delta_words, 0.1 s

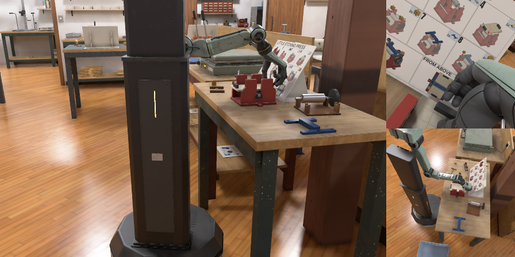R 381 328 1676, -9 99 10, 98 7 20, 35, tips 20 29 149, 31 83 150, 8 83 150, -14 48 80. Base. Camera 1300, 0 32 95, 100 0 0

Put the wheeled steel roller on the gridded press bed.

R up 25 tipaway 0 open 11t500493500i500507500m500507500r500500499 B500500500
